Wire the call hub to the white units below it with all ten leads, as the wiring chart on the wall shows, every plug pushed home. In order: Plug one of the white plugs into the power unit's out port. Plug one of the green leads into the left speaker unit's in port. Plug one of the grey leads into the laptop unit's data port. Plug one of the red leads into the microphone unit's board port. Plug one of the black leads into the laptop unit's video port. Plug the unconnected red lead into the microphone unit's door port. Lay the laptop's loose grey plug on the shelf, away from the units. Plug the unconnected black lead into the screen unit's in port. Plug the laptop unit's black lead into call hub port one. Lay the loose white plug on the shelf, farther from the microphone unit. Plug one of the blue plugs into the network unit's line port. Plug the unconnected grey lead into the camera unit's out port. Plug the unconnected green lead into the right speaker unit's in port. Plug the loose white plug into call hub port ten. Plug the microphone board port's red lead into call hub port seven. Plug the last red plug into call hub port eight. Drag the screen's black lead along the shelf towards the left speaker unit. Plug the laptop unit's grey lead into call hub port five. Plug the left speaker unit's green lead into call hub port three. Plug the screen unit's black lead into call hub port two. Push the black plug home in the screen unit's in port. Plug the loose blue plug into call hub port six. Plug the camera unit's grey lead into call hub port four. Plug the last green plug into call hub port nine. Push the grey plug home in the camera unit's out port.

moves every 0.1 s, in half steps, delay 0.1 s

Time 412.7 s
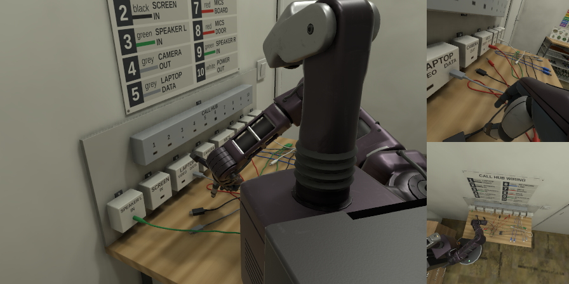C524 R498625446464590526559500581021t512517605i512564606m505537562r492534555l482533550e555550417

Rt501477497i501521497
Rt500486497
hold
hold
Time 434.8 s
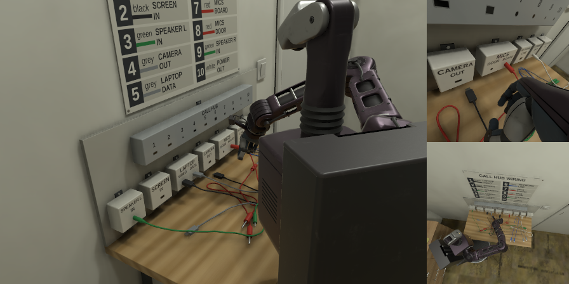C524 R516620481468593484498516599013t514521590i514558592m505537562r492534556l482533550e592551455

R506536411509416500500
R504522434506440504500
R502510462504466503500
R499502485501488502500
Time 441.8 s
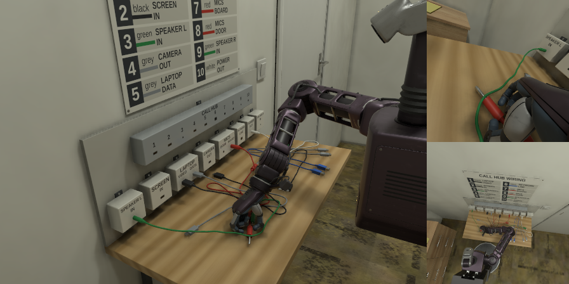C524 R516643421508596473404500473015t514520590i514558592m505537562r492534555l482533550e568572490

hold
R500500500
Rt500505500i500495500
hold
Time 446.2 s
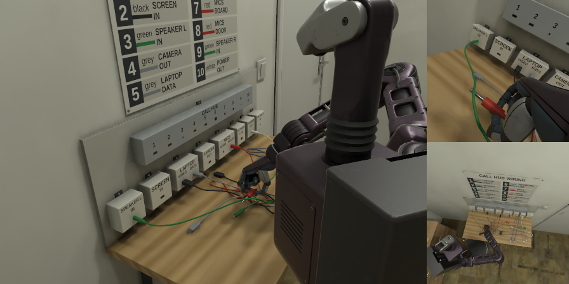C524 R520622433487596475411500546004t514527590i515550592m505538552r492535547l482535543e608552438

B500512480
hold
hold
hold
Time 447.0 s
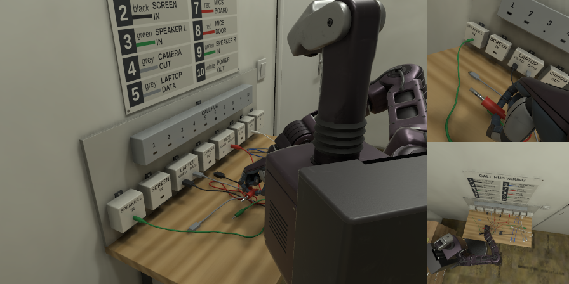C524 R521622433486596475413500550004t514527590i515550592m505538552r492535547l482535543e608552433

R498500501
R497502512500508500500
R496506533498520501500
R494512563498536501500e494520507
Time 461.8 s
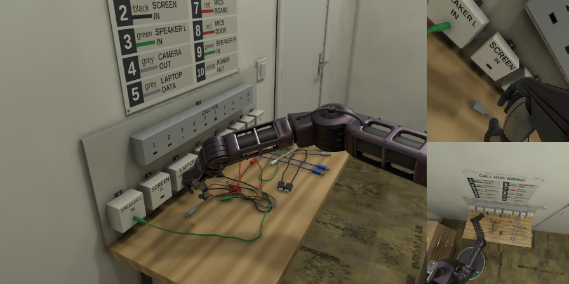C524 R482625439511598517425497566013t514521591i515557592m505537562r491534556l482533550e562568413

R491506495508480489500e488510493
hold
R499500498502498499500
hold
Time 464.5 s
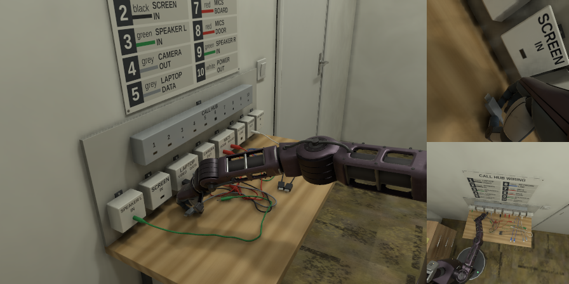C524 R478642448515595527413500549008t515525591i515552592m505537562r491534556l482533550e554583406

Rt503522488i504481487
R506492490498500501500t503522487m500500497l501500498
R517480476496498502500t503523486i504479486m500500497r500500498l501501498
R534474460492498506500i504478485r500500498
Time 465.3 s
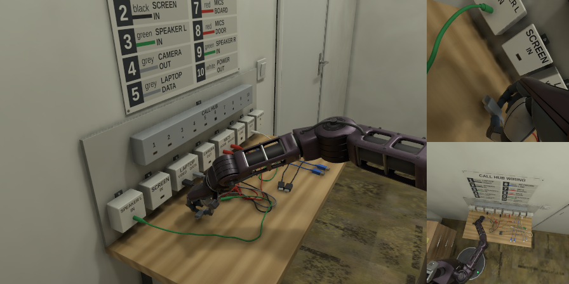C524 R485639439510597520412499547005t514526591i515551592m506537556r492534551l482533545e569576418

R559492423474476506500
R558492422474474506500
R558492422477472507500m500501499r500501499l500501499
R558494422477472507500
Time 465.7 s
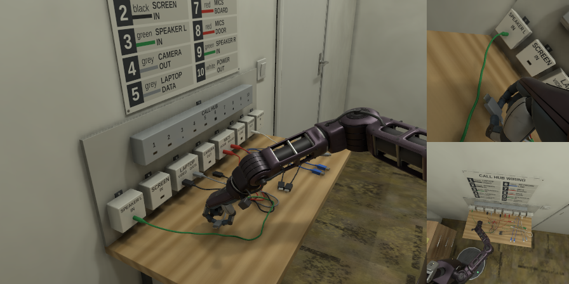C524 R498637424503600505406501534005t515526591i515551592m506537554r492533549l482534544e584574425

R556494422476474505500
R551500431478476504500
R539510446482480504500r500501499l500501500
R525518464488488503500
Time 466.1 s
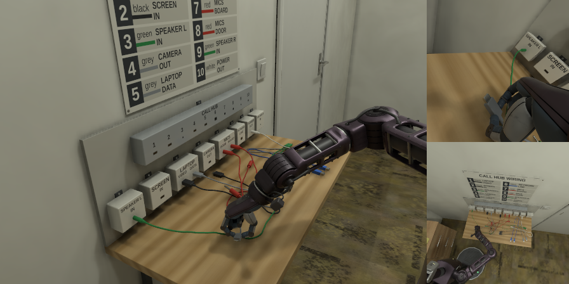C524 R510636407498599488401500514006t515526591i515551592m506538553r492534548l482535543e596575427

R512522479494494501500
R504522489
R500524496
R501518497
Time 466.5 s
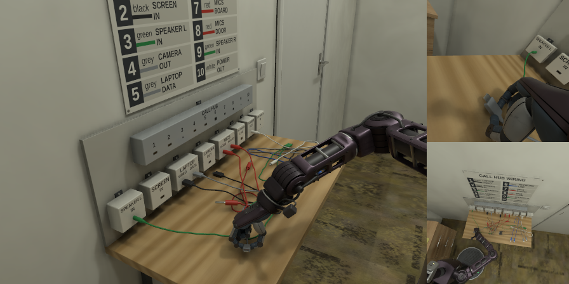C524 R513640402498598483400499509006t515526591i515551592m506538553r492535547l482535543e599578428

R501510497
hold
R499502498
hold
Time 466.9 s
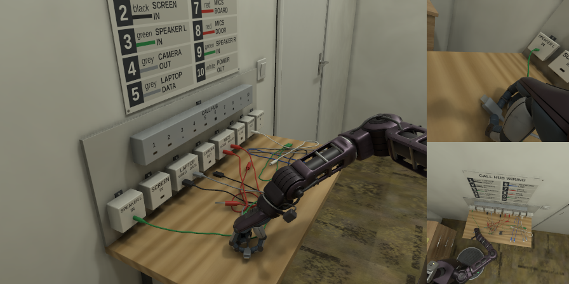C524 R514642402498598483400499509006t516527591i515551592m506538553r492535547l482535543e599580428

hold
hold
hold
Rt501517490i504483489r500501500
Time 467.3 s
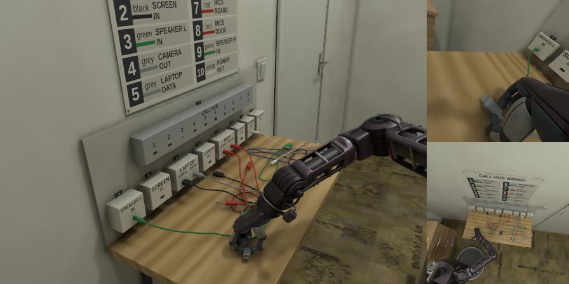C524 R514642402498598483400499509005t516527591i515551592m506538553r492535547l482535543e599580428

Rt500505498i501494498r500501500
Rt500499500i500501500r500499500
Rt500497500i499503500r500499500
Rt500495500i499506500
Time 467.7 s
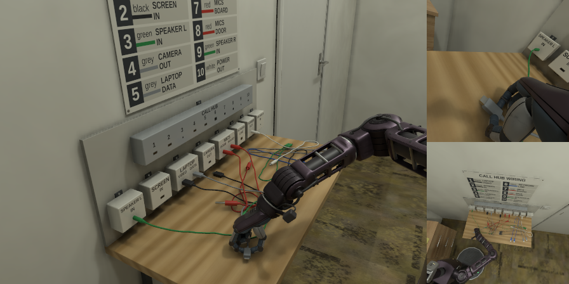C524 R514643402498598483400500509006t516526591i515552592m506538553r492536547l482535543e599580428

Rt499494500i499506499m500499504r500499503l500500502
Rt499497499i500503499m500498506l500498504
Rt499500500m500499506r500499506l501498505
R499496498m500500505
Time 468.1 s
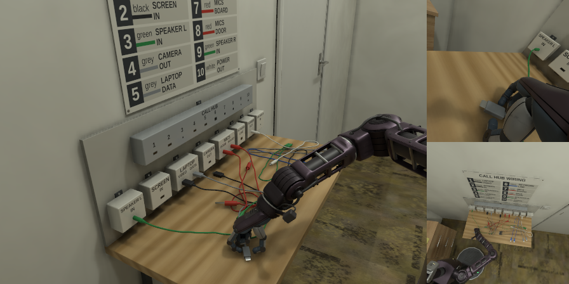C524 R514643402498598482400500509014t515521591i514558592m506537555r492534549l482535544e599580428

R499482498l500500501
R499466498m500500502r500500502l500500501
R499448498l500500501
R499440498
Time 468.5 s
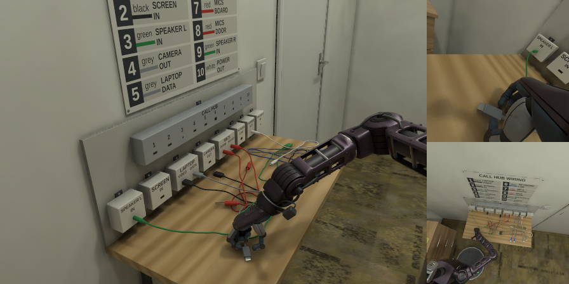C524 R513641402498598482400499509014t515521591i514558591m506537561r492533554l482533548e599578428

R499444498l500499501
R499458498501500497500e497468499
R499478498
hold
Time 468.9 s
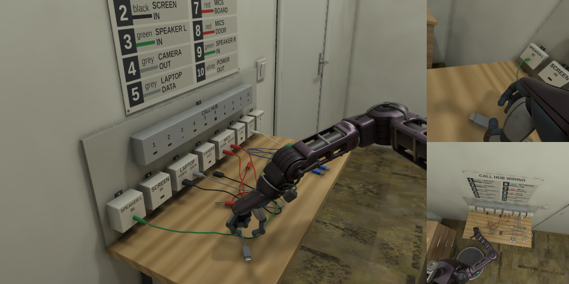C524 R513629402498598483400500509013t515521591i514558591m506536562r492533555l482533550e600572428

hold
R499498498
hold
B500497501
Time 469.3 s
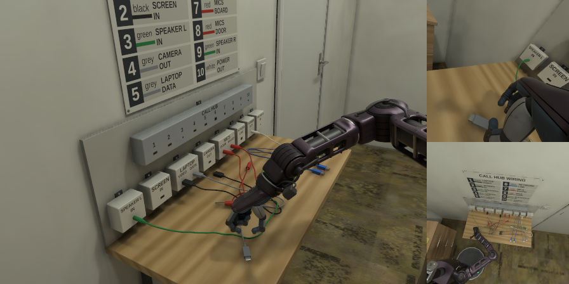C524 R513628402499598483400500509013t515521591i514558591m506536562r492533555l482532550e600571428

B501490505
R502500499 B503479511
B504468516
B505458521
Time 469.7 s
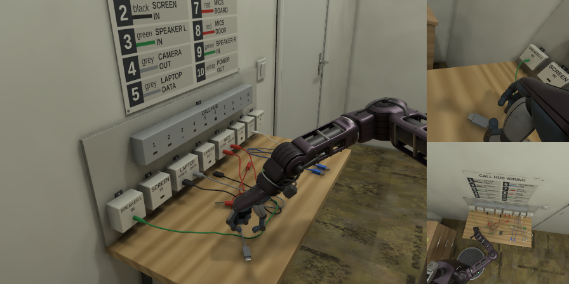C524 R514628403499599483400501507013t515521591i514558591m506536562r492533555l482532550e601571431

B506451525
B508445528
B509440531
B509437532
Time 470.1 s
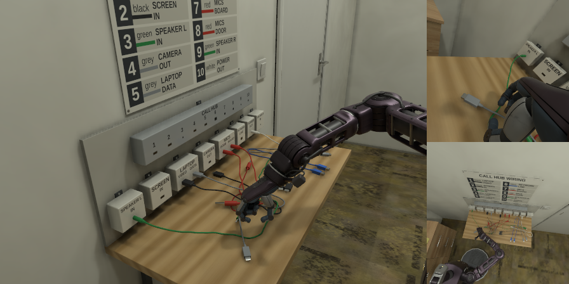C524 R520628412500599483400500502013t515521591i514558591m506536562r492533555l482532550e605571446

B508436533
B508437532
B508441530
B508446527
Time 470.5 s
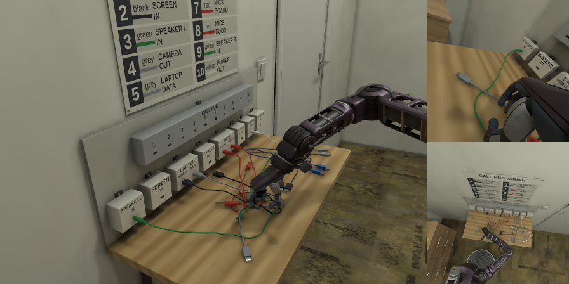C524 R528628427502598483400500491013t515521591i514558591m506536562r492533555l482532550e609571467

B506453524
B505461520
B503470516
B502482510
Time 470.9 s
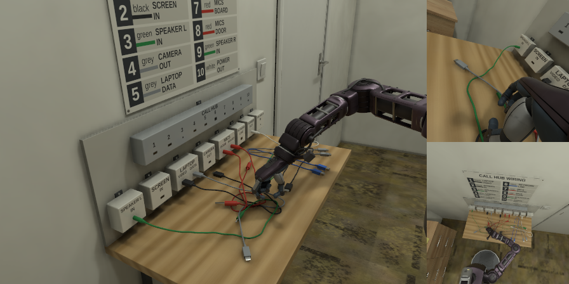C524 R533628438503598483401500484013t515521591i514558591m506536562r492533555l482532550e610571483

B501492504
hold
hold
hold
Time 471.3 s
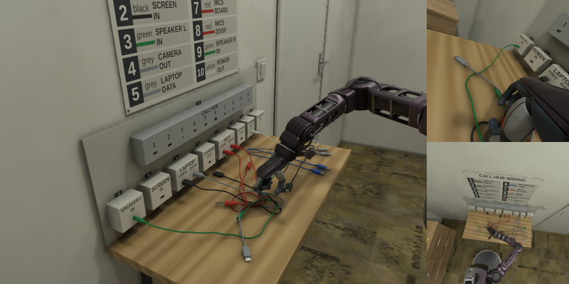C524 R534628440503599483402500482013t515521591i514558591m506536562r492533555l482532550e610571487

hold
hold
hold
hold
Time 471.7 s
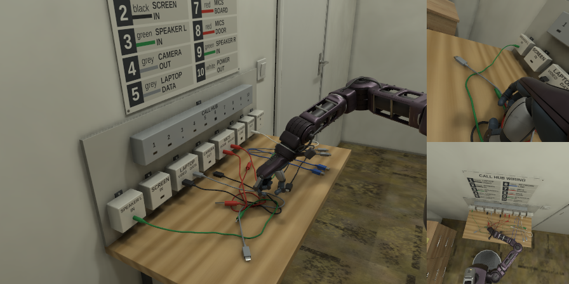C524 R534628441503598483402500483013t515521591i514558591m506536562r492533555l482532550e611571488

R501500502500502500500
R509502520497508499500
R522504551491520500500
R538506584484532499500
R554508609479544501500
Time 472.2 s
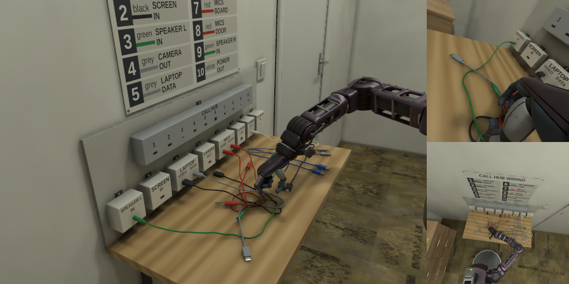C524 R536629445503598480401500489013t515521591i514558591m506536562r492533555l482532550e615571489

R568510620475552503500
R578510618471554505500
R578508604472552507500
R571508584477544507500
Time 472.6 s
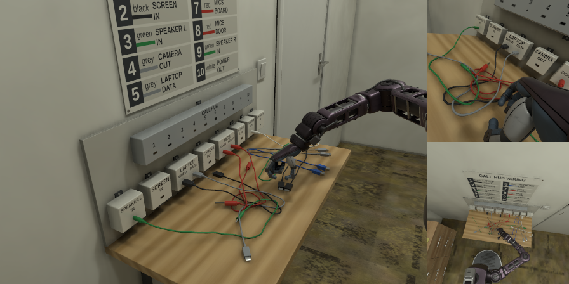C524 R548630468491593464403500522013t515521591i514558591m506536562r492533555l482532550e639575493

R553506555483532506500
R529504528491518504500
Re505474502
hold
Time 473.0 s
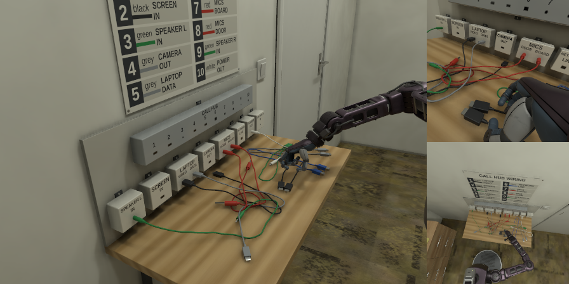C524 R559631481477587456411500545013t515521591i514558591m506536562r492533555l482532550e655577491

hold
hold
R505498496501500497500t499496499i499504500
R506498493500502496500t498486503i498515504
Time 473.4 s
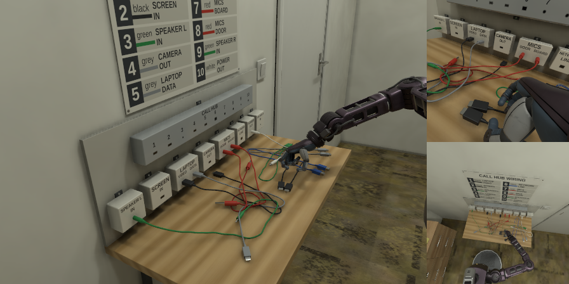C524 R559632481477587456411500545013t515521591i514558591m506536562r492533555l482532550e654573491

R506498490499500494500t498483509i498521512
R506500488499500494500t499481512i499522512
R506500488500500496500t501484510
R506500490500500496500t501491505
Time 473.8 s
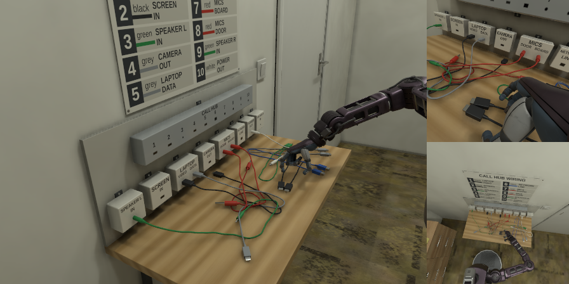C524 R561632480480588456411503546043t513504600i512581603m506536562r492533555l482532550e654573491

R506498490500500496500t500497501
R506498490500500496500t499499500
R506500488502500495500
R506500488501500493500
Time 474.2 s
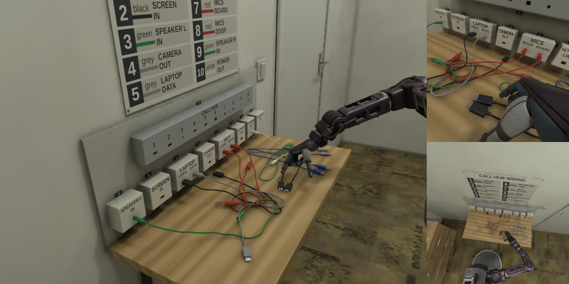C524 R562632478483588456411506546054t513494605i512586605m506536562r492533555l482532550e655573491

R504498489
R505498491500500496500
R506500490500500496500
R506500490499498494500
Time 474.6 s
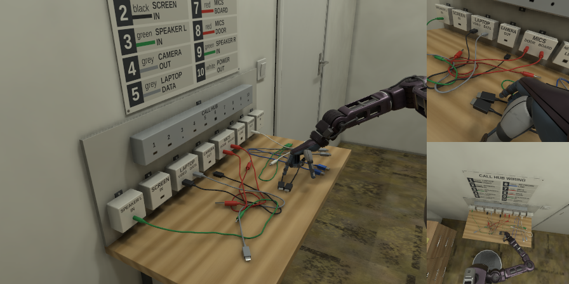C524 R563632477486589456412509546055t513493604i512586605m506536562r492533555l482532550e655573491

R506500490499498494500
R505500491500500496500
R503510492
R502522495
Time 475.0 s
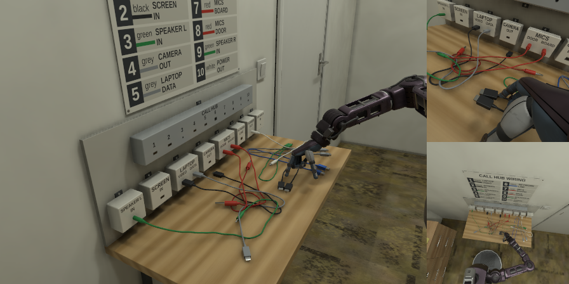C524 R565632475490589456412512545055t513493604i512586605m506536562r492533555l482532550e655572491

R501530497
R497528499
R488520499
R479510497
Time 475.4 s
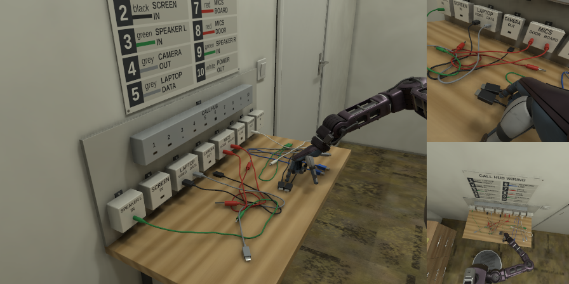C524 R565637475490589456412512546055t513493604i512586605m506536562r492533555l482532550e653574491

R472502498
R471498499
R470498501
R471500500
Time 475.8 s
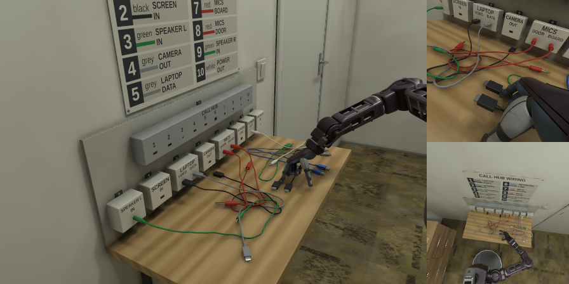C524 R560638475490589456412512546055t513493604i512586605m506536562r492533555l482532550e648574492

R482500500
hold
R499498498
hold
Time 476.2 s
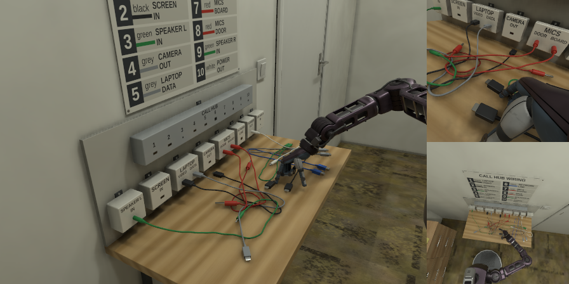C524 R556638475490589456412512546055t513493604i512586605m506536562r492533555l482532550e644574493

hold
R499496498t500506499i500493498
R499494498501498502500t500510494i500487490
R499494498499496507500t500511489i501487487
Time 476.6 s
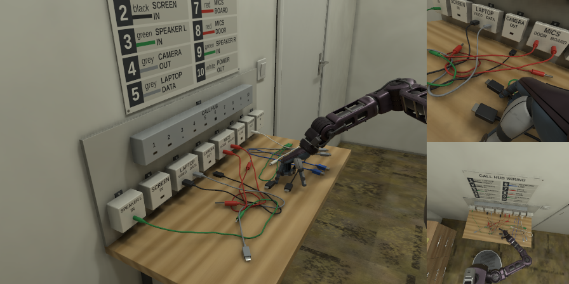C524 R556638475490589456412512546052t513495605i512583605m506536562r492533555l482532550e644574493

R498496496499494512500t500510487i501491489
R498502496500494513500t500510491i501490495
R497506495502494513500t501511496i501491499
R498508496501496511500i501495500
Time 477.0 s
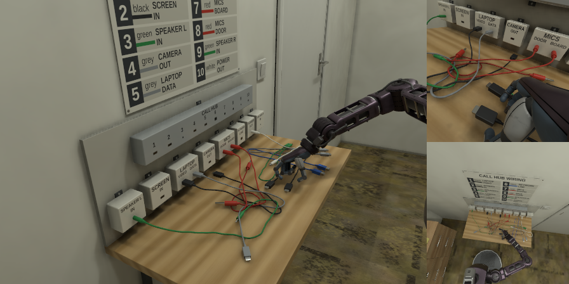C524 R555637475485588455410507542029t513510592i513566592m506536562r492533555l482532550e646575492

R498506496499496507500t500504500i500498500
R498508496
R498508496499498503500
R500508496t500498499i500497499
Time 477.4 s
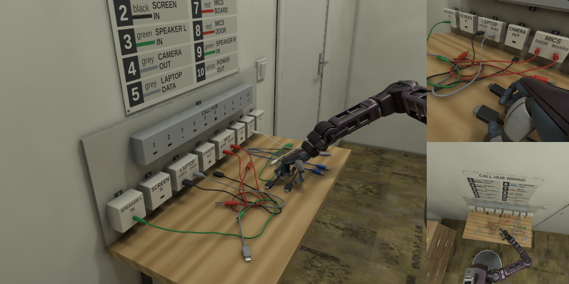C524 R555639475482587455408502540018t513518591i514561592m506536562r492533555l482532550e646576492

R501508497501500502500t501505498i502491497m500500499r500501499l500501499
R501508497t500501499i500498499m500500501r499500500l500501500
R498508496i499503501l500500501
R498506496t500499501r500500501
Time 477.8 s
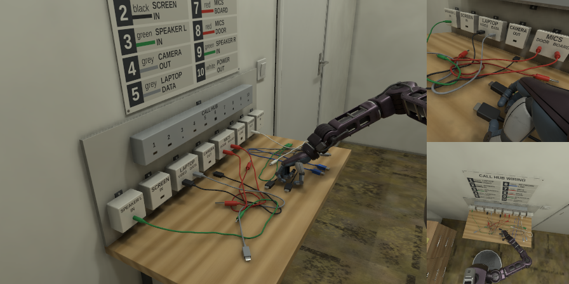C524 R555641475481587455408501540013t514520590i515555590m506536562r492534555l482533549e646577492

R498506496
R501508497
R501508497
hold
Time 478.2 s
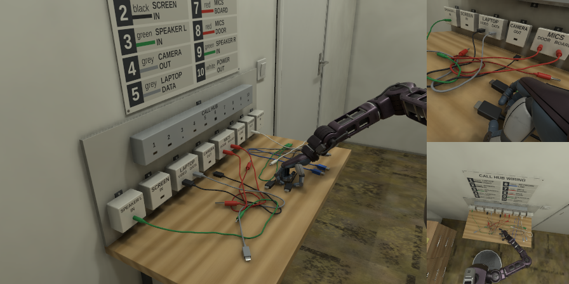C524 R555642474481587455408501540017t514519591i514560591m506536563r492534556l482533550e646578492

hold
R498500496
Rt500499500
Ri500501500
Rt501505500i501495500
hold
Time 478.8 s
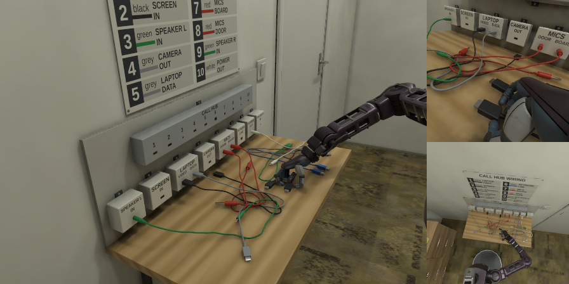C524 R555643474481587455408501540017t514519590i514560591m506536563r492534556l482533550e645578492

hold
Ri500495500
Rt499499500
Rt500506497i501493496m500500498r500500499l501500499
Rt501516492i503486491m500500497r500500497l501500498
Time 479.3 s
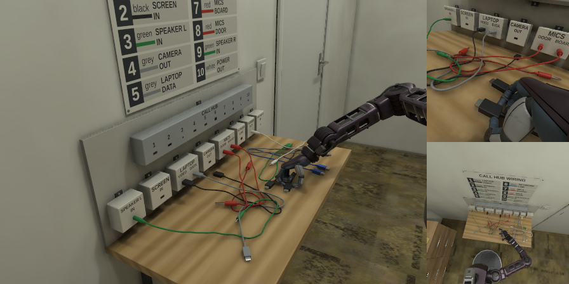C524 R555643474481587455408501540010t514523591i515554592m506536563r492534556l482533550e645578492

Rt503523487i505481486
R502488499t502518491i503484490m500500497l501500498
R504468505t501513494i502488493m500500497r500500498l501500498e509482500
R505440511501500502500t500508496i501491496r500500498e520472499
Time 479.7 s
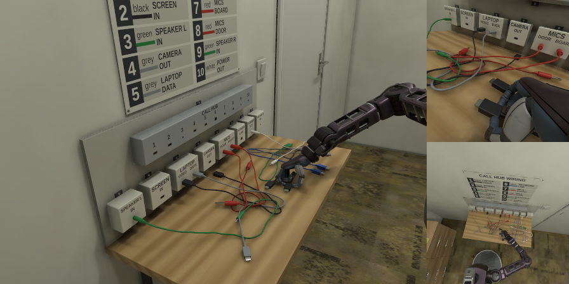C524 R555643474481587455408501540008t515524590i515553591m506536559r492534553l483533548e646578492

R508416516m500500497r500500498l500500498e530468499
R510412515r500500498l500500498e533474495
R508426512t500509495i502490494m500500497r500500498l500500498e526478494
R505452506t500509496i502490495r500500498l500500498
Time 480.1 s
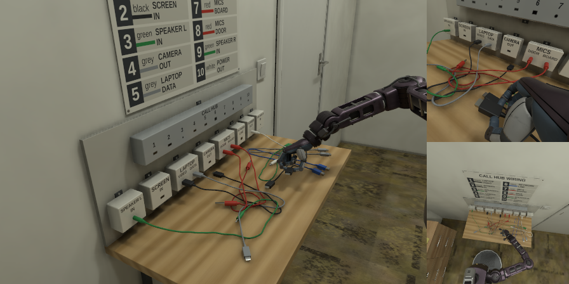C524 R556630477480587455408500540008t515524590i515553591m506536556r492534551l483533546e651572492

R501478502t500508496i502491495m500501498r500501498
Rl500501499
R499498498m500501499
hold
